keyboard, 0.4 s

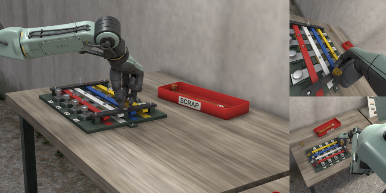R -59 446 1380, -1 100 0, 46 0 89, 22, tips 14 35 148, 31 75 149, 8 76 150, -13 52 67. Base. Camera 501, 0 30 95, 100 -1 0

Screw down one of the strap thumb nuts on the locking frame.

> r1 e30 x15 thumb 3 1 0
